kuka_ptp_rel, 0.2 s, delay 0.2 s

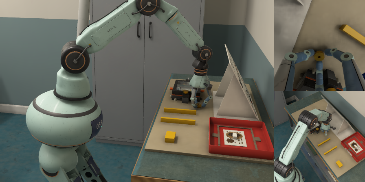R joints -22 41 89 -4 43 -154, 502 216 30, 0 0 -100, -100 1 0, 32, tips 0 -24 147, 21 12 147, -21 12 146. Torso joints 287. Base. Camera 509 -1284 617, -19 92 -33, 98 20 1

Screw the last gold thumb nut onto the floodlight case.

GRIP(9.8)
SET_thumb({thumb_x 0.0, thumb_y -0.3, thumb_z 0.1})
SET_index({index_x -2.0, index_y -1.4, index_z 0.1})
SET_middle({middle_x 2.0, middle_y -2.0, middle_z 0.1})
